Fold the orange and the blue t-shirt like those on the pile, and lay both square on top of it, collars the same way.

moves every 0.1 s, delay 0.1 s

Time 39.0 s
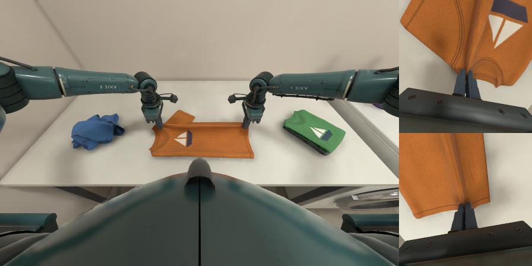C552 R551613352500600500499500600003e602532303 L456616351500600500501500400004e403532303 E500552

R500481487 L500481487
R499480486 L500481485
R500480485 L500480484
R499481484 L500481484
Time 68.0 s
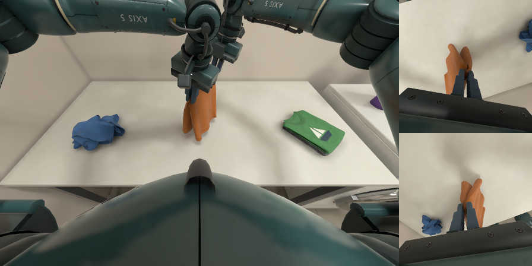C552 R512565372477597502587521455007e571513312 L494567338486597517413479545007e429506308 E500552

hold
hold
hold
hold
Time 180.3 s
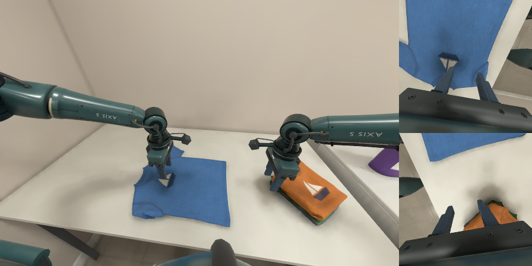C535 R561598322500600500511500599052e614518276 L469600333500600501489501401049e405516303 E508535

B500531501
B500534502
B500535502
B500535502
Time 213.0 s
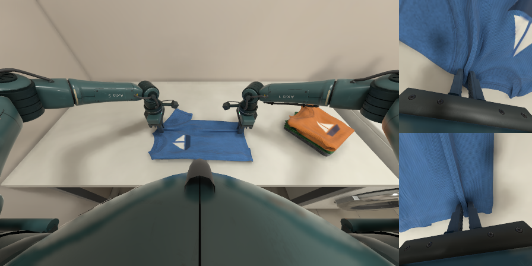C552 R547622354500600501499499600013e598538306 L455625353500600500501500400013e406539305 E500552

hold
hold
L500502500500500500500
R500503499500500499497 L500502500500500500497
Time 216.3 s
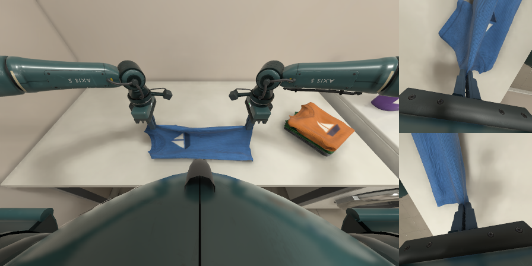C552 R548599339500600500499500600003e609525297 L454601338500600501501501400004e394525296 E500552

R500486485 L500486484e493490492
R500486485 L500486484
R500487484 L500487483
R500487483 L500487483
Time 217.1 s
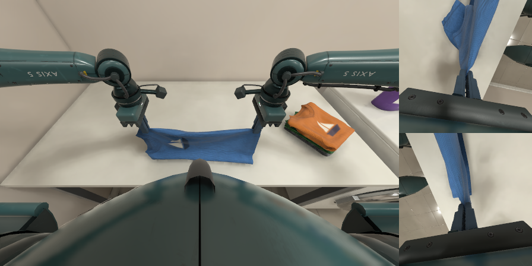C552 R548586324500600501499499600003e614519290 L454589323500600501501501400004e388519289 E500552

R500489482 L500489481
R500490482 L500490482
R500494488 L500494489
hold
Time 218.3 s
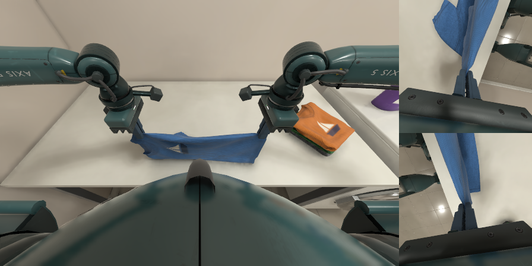C552 R548581315501600500499500600003e617517286 L454584314500600500501500400004e385518285 E500552

hold
hold
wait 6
R500500506498500501500 L500500506498500500500
R501501512496500501500 L499501511496500500500
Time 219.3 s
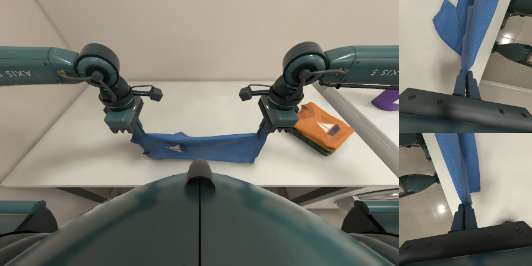C552 R548581315500600500499500600003e617517286 L454584315500600500501500400004e385518285 E500552

R501503515494500500500 L499503514495500500500
R501504514494500499500e491498510 L499504514495500500500
R500505513495500500500 L500504513495500500500
R501505513495500500500 L500505512495500500500e509499509
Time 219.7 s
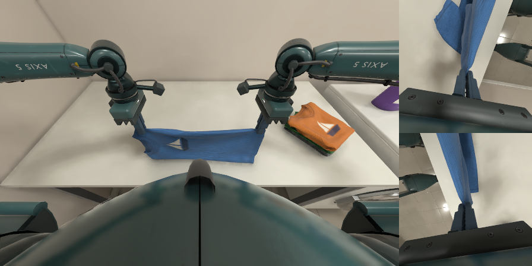C552 R549582321501600492499508600003e615518290 L454585320500600493501493400004e388519288 E500552

R501506512495500500500 L500506511495500500500
R500507511495500500500 L499506511495500500500
R500508509496500500500 L499507510496500500500
R500509509497500500500 L500509510497500500500
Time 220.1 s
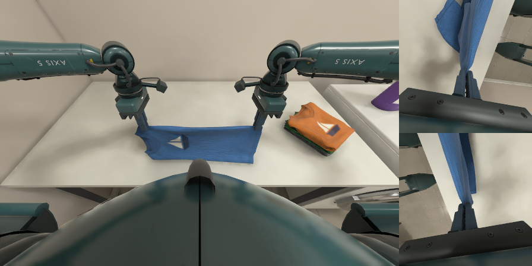C552 R549585326500599484499516599003e611519294 L454588325500599485501485401004e391519292 E500552

R501511509497500500500 L500511509497500500500
R501514508497500500500 L500513508497500500500
R500515508497500500500 L500514508497500500500
R500515508497500500500 L500515508497500500500
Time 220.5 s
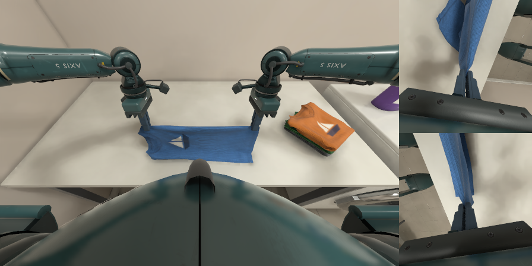C552 R549590330500598480499520598003e608522297 L454593329500598480501480402004e394522295 E500552

R500515508497500500500 L500515508497500500500
R500515507 L500515508497500500500
R500514507498500500500 L500514508
R500513507 L500513508499500500500
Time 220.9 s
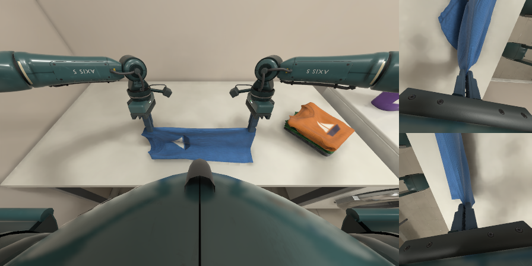C552 R549596333500597477499523597003e605525300 L454598332500597476501476403004e397525298 E500552

R501513508499500500500 L500513508499500500500
R501513508499500500500 L500513508499500500500
R500513508 L499513507499500500500
R500513507499500500500 L500512508499500500500
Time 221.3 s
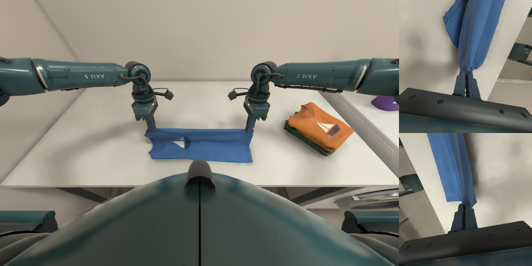C552 R549602337500597474499526597003e603528302 L454605335500597475501475403004e399529300 E500552

R500512508 L500512508499500500500
R500512508499500499500 L500512509498500500500
R500512509498500499500 L500512509498500500500
R500512509496500500500 L500512510497500500500
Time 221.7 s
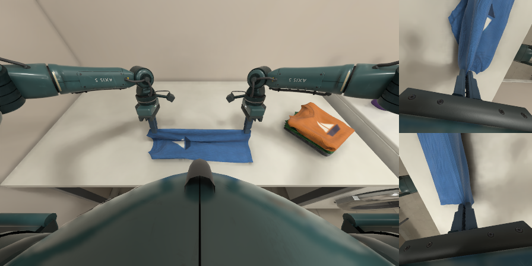C552 R549607340501596473499527596003e600532304 L454610339500596472501472404004e402532303 E500552

R501512510496500500500 L500511511497500500500
R500511511497500500500 L500511511496500500500
R500511511497500500500 L500511511496500500500
R500510511497500500500 L500510511497500500500
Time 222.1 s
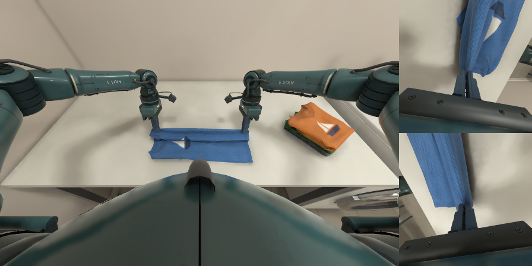C552 R548612345501595468499532595003e594536307 L454615343501595467501467405004e408536306 E500552

R500509511496500500500 L500509511497500501500
R500508511497500500500 L500508511497500501500
R500507510497500500500 L500507510497500500500
R500505509498500500500 L500505509497500500500
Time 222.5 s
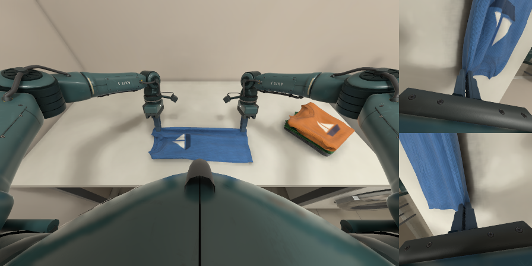C552 R548616349500593463499537593003e588540310 L454619348500593463501463407004e414540309 E500552

R500505508498500500500 L499504509498500500500
R501504509498500500500 L500504509498500500500
R500503509497499500500 L500504509498500500500
R500502507 L500503508498500500500
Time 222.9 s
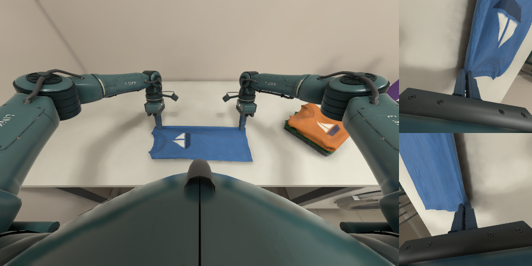C552 R549618353500592460499540592003e582543312 L454621352500592460501460408004e420543310 E500552

R500502504499500499500
L500500501499500500500
hold
hold
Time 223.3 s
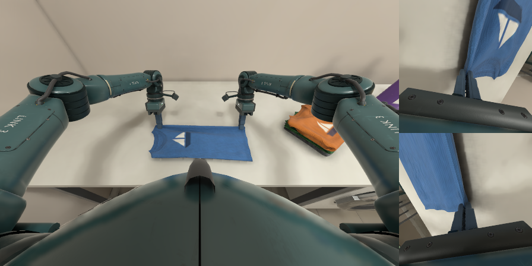C552 R548619354501591458499542591003e578545313 L453621353501591458501458409004e424545311 E500552

hold
R500499500499500501510 L500499500500500500510
R500498501499500501518 L500499501500500500518
R500498501500500500500 L500498501
R500498501500500500517 L500498501500500500516
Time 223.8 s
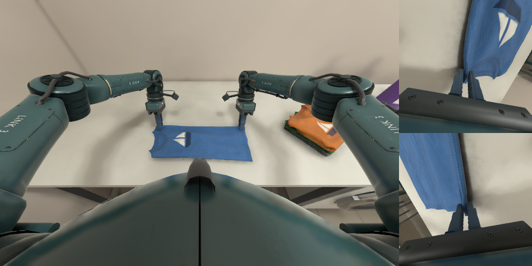C552 R549618355500591458499542591010e578545313 L454621353501591458501458409012e424545312 E500552

R500497502 L500497501
R500497502500500500508 L500497502500500500507
R500496503501500499500 L500496503501500500500
R500496504502500500506 L500496504502500500506
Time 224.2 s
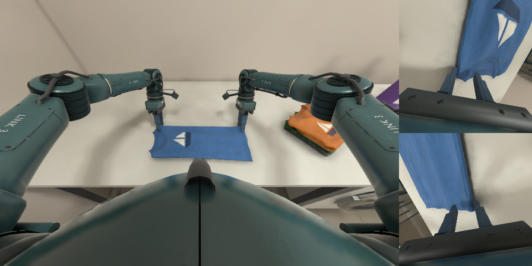C552 R548617355500591458499542591036e577544313 L453620354500591458501458409036e425544312 E500552

R499495505503500500500 L500495505502500500500
R500494506503500500503 L500493506503500500503
R500490508505500500500 L500489508505500500500
R500487510507500500503 L500486510507500500503
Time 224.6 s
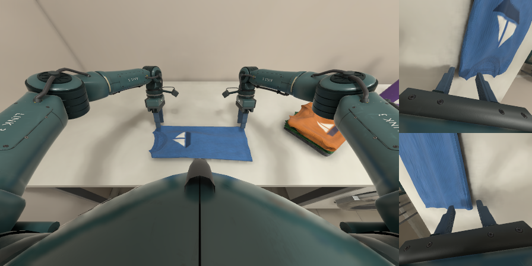C552 R548616357501592461499539592047e578543313 L453618356500592460501460408046e424543312 E500552

R500482510508500500500 L500483509508500500500
R500481508508500500500e513480497 L500481507509500500500e487480497
R500479503510500500500 L500480502510500500500
R500478497512500500500 L500478497512500500500
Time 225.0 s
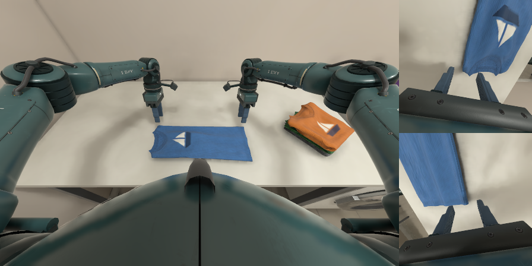C552 R548608361501596471499529596050e582536312 L453611360500596472501472404049e420536311 E500552

R500476491513500500500 L500476491513500500500
R500477488512500500500 L500477488512500500500
R500486492507500501500 L500486491507500500500
hold
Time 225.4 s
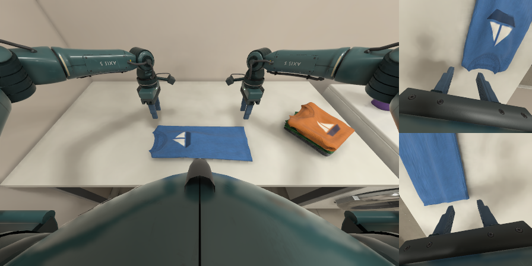C552 R548600359501599487499513599050e594527307 L453602358500599488501488401049e408527305 E500552

R500500500500500500500
hold
L500500499
R499501500500501500500 L501500498500501500500
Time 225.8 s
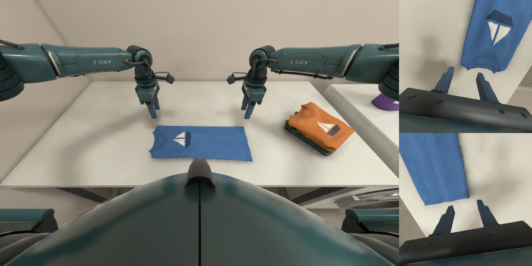C552 R548597357500600492499508600050e596525306 L453600356500600492501492400049e407526304 E500552

R492501502500507500500 L504500491501507500500
R485500504501513499500 L508500483501513499503
R481499504502516499500 L511500479501516499500
R481500503502517499503 L512500479501517499500
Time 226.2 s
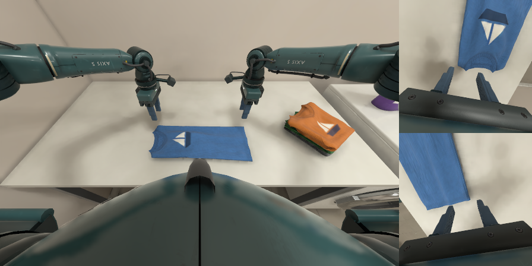C552 R545597358500600492508508599050e594526307 L455600353500600493491493401052e405525303 E500552

R482500503501517499500 L512500480502517500500
R481500503501517499500 L513500480502517499500
R482500502502517499500 L513500481501517499500
R482501501502517499500 L514500482501516499500
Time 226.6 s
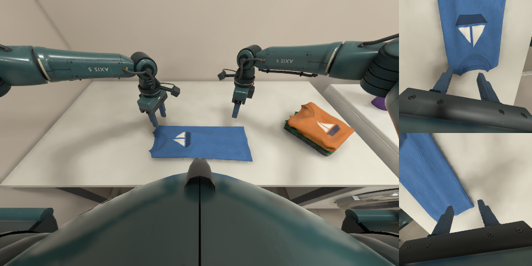C552 R537597359500600494533506594053e588525310 L461600344499600496467495406052e403524302 E500552

R483500501502517499500 L515500483501516500500
R482500501502516500500 L515500484501517500500
R483500501502516500500 L515500484501517499500
R483500501501517499503 L516500485501517499503e504496502
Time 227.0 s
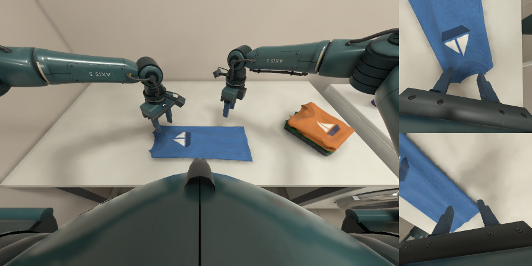C552 R530597360499600497555503583053e583525311 L467599337499600497445497417052e404524303 E500552

R483500500501517499500 L516501486501516499500
R483500500502516499500 L516501487501516499500
R484501500501516499500 L517501488502516500500
R484502500499516499500 L517502489502516501500
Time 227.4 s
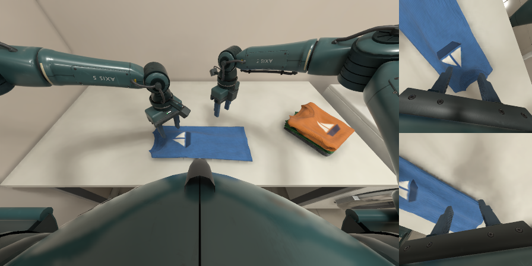C552 R522597360500600499574500567056e578524313 L474600331500600499426500433055e406523304 E500552

R484504498498516499500e482499504 L518504489502516501500
R484506498498516499500 L519507489502516501500
R484507498498516500500 L520508490502516500500
R485510497498516500500 L521509490501516500500
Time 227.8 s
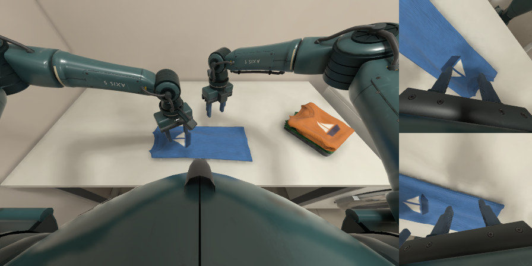C552 R516599359501600497588500548056e571524314 L482601326499600503412501452055e412524307 E500552

R484511496499516499500 L522511490501516501500
R485512496499516499500 L521512491502516501500
R485513495498516499500 L522513492502516501500
R485513495498516499500 L523513493502516500500
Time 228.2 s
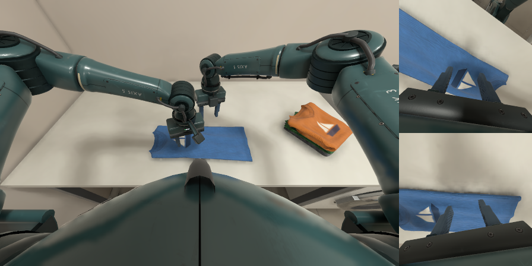C552 R510603358501600495596500529056e565527315 L490605322499600505404500471055e420526310 E500552

R485513494498516499500 L524514494502516500500
R487513494499515500500 L522513495502515500500
R492509497499509500500 L514508496501509500500
R497503499 L505503499
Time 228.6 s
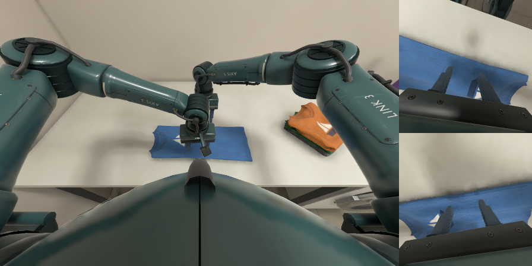C552 R503609355500600491600500503056e559531316 L501612319500600508400500497055e430530313 E500552

R499500500 L500500500500501500500
R500499500501500500500 L500500500
Le502496500
R500500500500500500500
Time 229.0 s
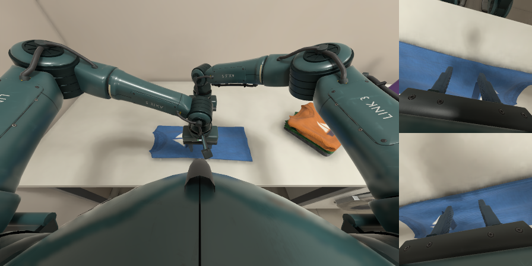C552 R502610355500600491600500499056e558531316 L502612319500600508400500501055e431530314 E500552

hold
hold
R500508500 L500507500
R500515500 L500514499
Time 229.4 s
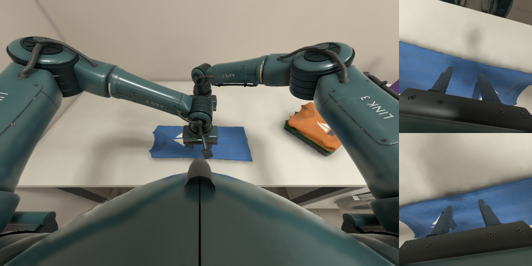C552 R502610355500600491600500499056e558531316 L502612319500600508400500501055e431529313 E500552

R500518500 L500517499
R499515500 L500515499
R499514500 L500513499
R500512501 L500512500
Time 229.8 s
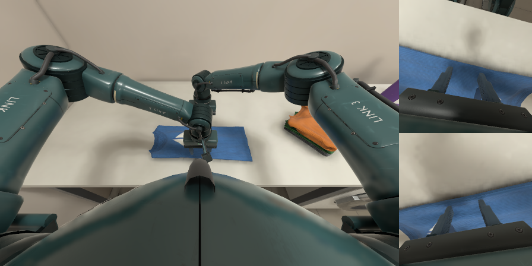C552 R502616355500600491600500499056e557535316 L502618319500600508400500501055e432533314 E500552

R501511500 L500510500
R500509500500500500497 L500509500
R500507500 L500507500
R500506500 L500506500500500500497
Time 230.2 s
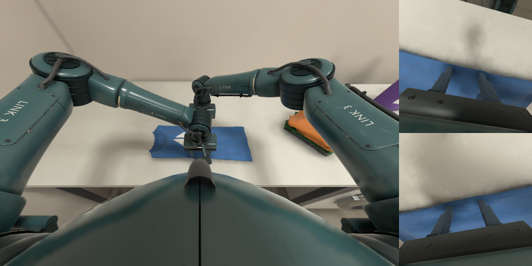C552 R502621355500600491600500499056e556538316 L502622318500600508400500501055e433535314 E500552

L500503500500500500509
L500502500500500500490
hold
L500501500500500500505
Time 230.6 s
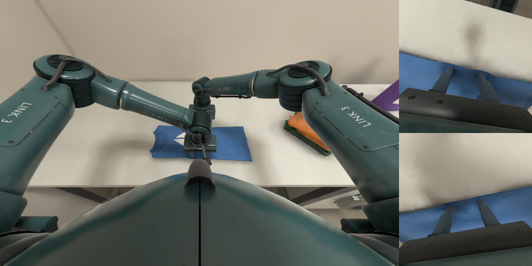C552 R502622355500600491600500499053e556539316 L502624319500600509400500501050e433536314 E500552

R500503500500500500503
hold
hold
R501503499500500499497
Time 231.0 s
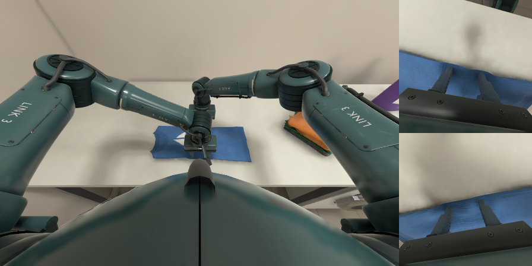C552 R502622355500600491600500499056e556539316 L502624319500600509400500501055e433536314 E500552

hold
hold
hold
R500503500500500500496 L499502500500499500492
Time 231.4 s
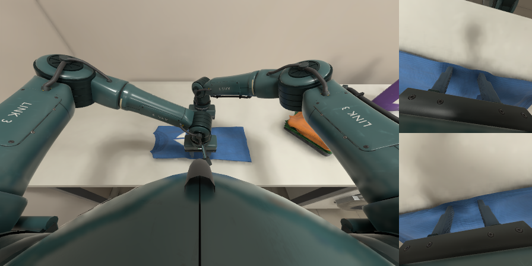C552 R502622355500600491600500499053e556539316 L502624319500600509400500501055e434536314 E500552

hold
hold
L500501500499500500503
R501503499499500500494 L500501500499500500497
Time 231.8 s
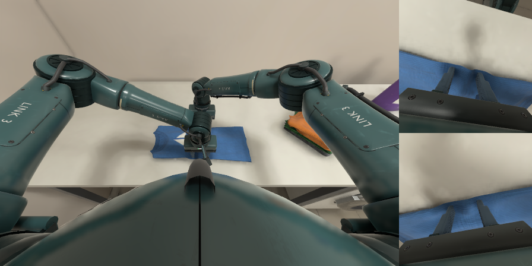C552 R502622355500600492600500499049e556539316 L502624319500600509400500500047e433536314 E500552

hold
hold
hold
R500503500500500499495 L500502500500500500493
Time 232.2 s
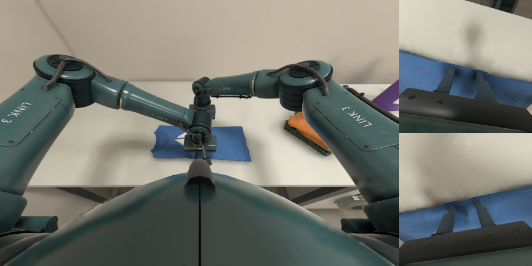C552 R502622355499600491600500499043e556539316 L502624319500600509400500500044e433536314 E500552

hold
R501503499
hold
hold
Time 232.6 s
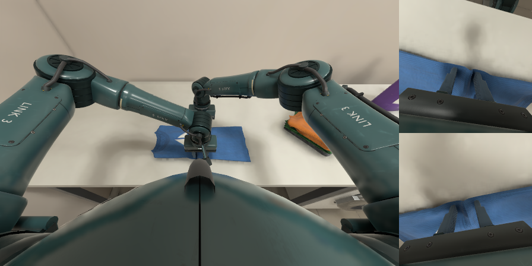C552 R502622355500600491600500500039e556539316 L502624319500600509400500500038e434536314 E500552

R501503500500500500495 L500501500500500500496
hold
hold
hold
R500503499499500499495 L500502500499500500494
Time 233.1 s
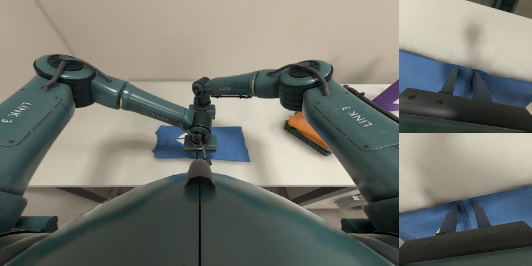C552 R502622355500600492600500500034e556539316 L502624319500600509400500501034e434536314 E500552

hold
hold
R501503499500500500500
R501503499500500500494 L499501500500500500495
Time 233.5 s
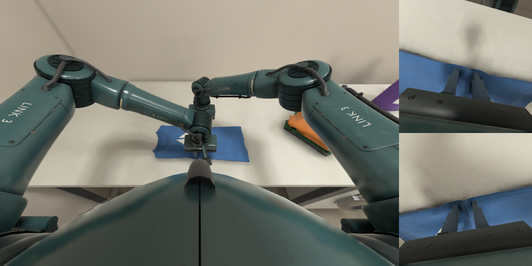C552 R502622355500600491600500500029e555539316 L502624319500600509400500501028e434536314 E500552

hold
R500503500
R500503500499500500495 L500502500500500500495
hold
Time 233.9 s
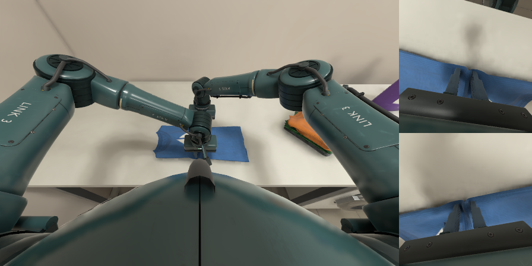C552 R502622355500600491600500500023e556539316 L502624319500600509400500501023e433536314 E500552

hold
hold
R501503499500500500495 L500502500499499500494
hold
